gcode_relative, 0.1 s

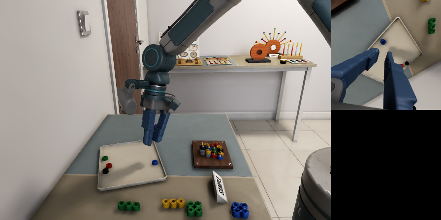R 606 -63 76, 13 20 -97, 60 77 24, 19. Base. Camera 426 544 432, 19 -91 -38, -98 -19 -3

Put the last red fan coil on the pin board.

G91 G1 X22.0 Y7.8 Z-3.2 A-0.1 B0.1 C-7.8 S18.5
